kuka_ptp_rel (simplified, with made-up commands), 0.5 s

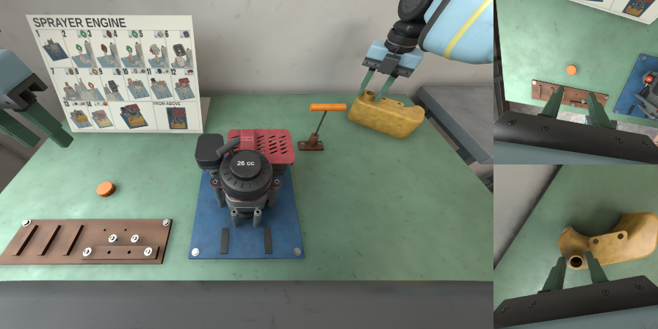R joints 132 28 -104 40 103 -91 45, 688 -358 88, 0 0 -100, -57 -82 0, 38. L joints 146 66 -89 119 -70 105 -125, 414 320 188, 0 0 -100, 0 -100 0, 44. Torso joints 329. Base. Head 0 54. Camera 212 0 399, 58 0 -81, 0 -100 0

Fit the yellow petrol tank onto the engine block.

R: PTP_REL {A1 0.03, A2 0.05, A3 -0.01, A4 0.26, A5 -0.03, A6 0.01, A7 0.24}
R: GRIP(0.0)
